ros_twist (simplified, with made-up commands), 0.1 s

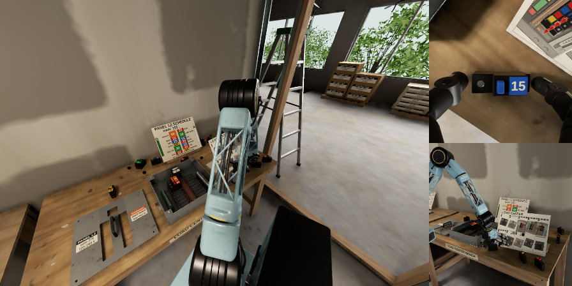R 261 -549 46, 36 0 -93, 25 -96 10, 86, tips 0 -56 176, 30 125 157, 0 53 178, -30 125 157. Base. Camera -12 128 835, 44 -70 -56, -84 -54 0

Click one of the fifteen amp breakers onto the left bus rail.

twist: {linear: {x: 0.002, y: 0.004, z: -0.008}, angular: {x: 0.00, y: 0.00, z: 0.00}}
gripper: {position: 0.086}
thumb: {thumb_x: 0.000, thumb_y: 0.000, thumb_z: 0.000}
index: {index_x: 0.000, index_y: 0.000, index_z: 0.000}
middle: {middle_x: 0.000, middle_y: 0.000, middle_z: 0.000}
ring: {ring_x: 0.000, ring_y: 0.000, ring_z: 0.000}
cmd_vel: {linear: {x: 0.000, y: 0.000}, angular: {z: 0.00}}
